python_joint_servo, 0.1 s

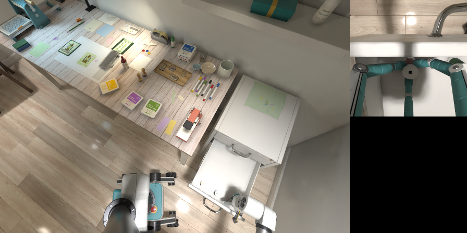R joints 82 26 -86 86 -112 82 124, 577 -19 31, 0 0 -100, -45 89 0, 13, tips 0 -10 199, 13 8 199, -12 7 199. Torso joints 141. Base. Camera 245 55 1139, 1 42 -91, 100 -3 -1
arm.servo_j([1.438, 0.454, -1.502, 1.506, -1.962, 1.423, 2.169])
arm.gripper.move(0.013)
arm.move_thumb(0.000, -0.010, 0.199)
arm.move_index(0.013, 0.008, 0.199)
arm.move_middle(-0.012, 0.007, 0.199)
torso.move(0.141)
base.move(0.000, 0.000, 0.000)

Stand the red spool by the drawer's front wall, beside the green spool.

arm.gripper.move(0.017)
arm.move_thumb(0.000, -0.012, 0.199)
arm.move_index(0.015, 0.009, 0.199)
arm.move_middle(-0.014, 0.008, 0.199)
